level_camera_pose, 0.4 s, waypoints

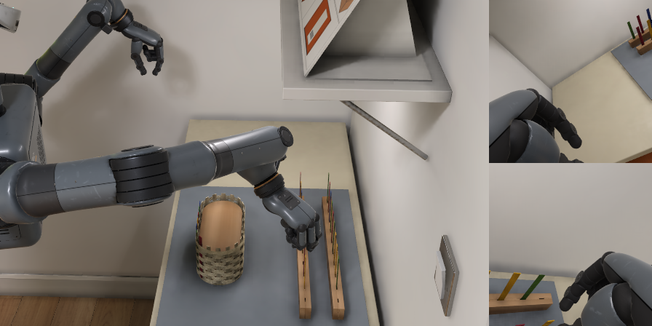R 124 973 1200, 9 100 -1, 77 -8 -64, 5, tips 17 31 123, 25 62 125, 6 44 75, -13 40 66. L -250 853 1792, 0 100 0, -99 0 -17, 5, tips 17 -32 124, 25 -61 125, 6 -44 75, -13 -40 67. Base. Camera 1134, 0 54 84, 100 0 0
R531743550509600499577492436005t500500500i500500500m500500500r500500500 L437713698500600500401500483005t500500500i500500500m500500500r500500500 B500500500

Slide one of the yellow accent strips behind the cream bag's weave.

R533751550509600499577492436001t501503500i500496499 L438713698500600500401500483004
